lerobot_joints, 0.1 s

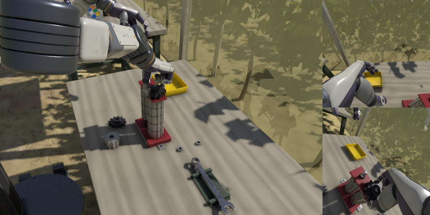R joints 104 58 -125 113 58 -37 50, 542 -229 217, 0 0 -100, 92 39 0, 32, tips 15 13 125, 16 77 125, 6 44 65, -10 41 58, -22 40 53. L joints 33 16 -30 115 21 -86 68, 575 40 291, 15 -56 -82, -97 -26 0, 72, tips 15 -3 124, 24 -90 125, 6 -90 125, -10 -40 66, -21 -39 60. Torso joints 764. Base. Camera 274 -877 677, 32 73 -61, 92 -40 1
{"right_j1.pos": 104.1, "right_j2.pos": 58.3, "right_j3.pos": -124.6, "right_j4.pos": 113.4, "right_j5.pos": 57.8, "right_j6.pos": -37.3, "right_j7.pos": 49.7, "right_grip.pos": 34, "right_thumb_x.pos": 15.2, "right_thumb_y.pos": 13.0, "right_thumb_z.pos": 124.6, "right_index_x.pos": 15.6, "right_index_y.pos": 76.8, "right_index_z.pos": 125.3, "right_middle_x.pos": 6.2, "right_middle_y.pos": 43.7, "right_middle_z.pos": 65.0, "right_ring_x.pos": -9.8, "right_ring_y.pos": 40.6, "right_ring_z.pos": 58.1, "right_little_x.pos": -21.5, "right_little_y.pos": 40.4, "right_little_z.pos": 52.8, "left_j1.pos": 33.5, "left_j2.pos": 15.9, "left_j3.pos": -29.9, "left_j4.pos": 115.3, "left_j5.pos": 20.7, "left_j6.pos": -86.2, "left_j7.pos": 68.2, "left_grip.pos": 75, "left_thumb_x.pos": 15.0, "left_thumb_y.pos": -3.3, "left_thumb_z.pos": 124.3, "left_index_x.pos": 23.8, "left_index_y.pos": -90.3, "left_index_z.pos": 125.4, "left_middle_x.pos": 6.0, "left_middle_y.pos": -90.4, "left_middle_z.pos": 125.4, "left_ring_x.pos": -9.8, "left_ring_y.pos": -40.0, "left_ring_z.pos": 66.3, "left_little_x.pos": -20.7, "left_little_y.pos": -38.8, "left_little_z.pos": 59.7, "t1.pos": 764.3, "forward.pos": 0.0, "left.pos": 0.0, "turn_left.pos": 0.0}

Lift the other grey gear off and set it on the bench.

{"right_j1.pos": 106.0, "right_j2.pos": 58.9, "right_j3.pos": -124.1, "right_j4.pos": 114.3, "right_j5.pos": 60.3, "right_j6.pos": -38.7, "right_j7.pos": 48.1, "right_grip.pos": 18, "right_thumb_x.pos": 15.9, "right_thumb_y.pos": 29.2, "right_thumb_z.pos": 122.5, "right_index_x.pos": 17.1, "right_index_y.pos": 60.1, "right_index_z.pos": 122.3, "right_middle_x.pos": 6.2, "right_middle_y.pos": 43.7, "right_middle_z.pos": 63.3, "right_ring_x.pos": -9.9, "right_ring_y.pos": 40.9, "right_ring_z.pos": 57.4, "right_little_x.pos": -21.2, "right_little_y.pos": 40.7, "right_little_z.pos": 52.2, "left_j1.pos": 33.5, "left_j2.pos": 15.9, "left_j3.pos": -29.9, "left_j4.pos": 115.3, "left_j5.pos": 20.7, "left_j6.pos": -86.3, "left_j7.pos": 68.2, "left_grip.pos": 75, "left_thumb_x.pos": 15.1, "left_thumb_y.pos": -3.0, "left_thumb_z.pos": 124.3, "left_index_x.pos": 23.8, "left_index_y.pos": -90.5, "left_index_z.pos": 125.4, "left_middle_x.pos": 6.0, "left_middle_y.pos": -89.4, "left_middle_z.pos": 125.3, "left_ring_x.pos": -9.8, "left_ring_y.pos": -40.1, "left_ring_z.pos": 65.5, "left_little_x.pos": -20.4, "left_little_y.pos": -38.8, "left_little_z.pos": 59.8, "t1.pos": 764.5, "forward.pos": 0.0, "left.pos": 0.1, "turn_left.pos": 0.0}
